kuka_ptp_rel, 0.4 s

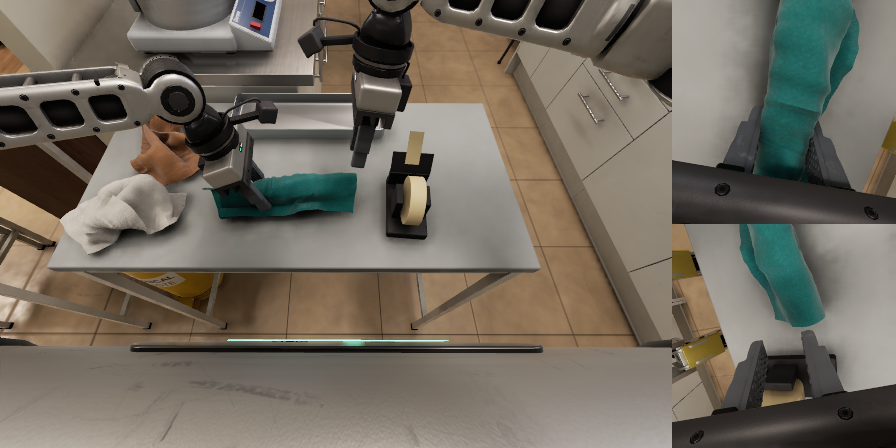R joints 83 24 -86 93 98 -89 -20, 405 -33 924, -21 14 -97, 98 0 -22, 32. L joints 74 49 -94 108 89 -65 -25, 386 131 831, -8 -31 -95, -99 -12 12, 34. Torso joints 398. Base. Head 0 62. Camera 104 0 1252, 47 0 -88, 0 -100 0

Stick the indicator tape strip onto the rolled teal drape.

R: PTP_REL {A1 -0.14, A2 -1.41, A3 0.40, A4 -7.69, A5 4.05, A6 -4.83, A7 -5.44}
L: PTP_REL {A1 0.02, A2 -2.50, A3 1.60, A4 -6.31, A5 9.48, A6 -5.74, A7 -5.11}
L: GRIP(31.2)
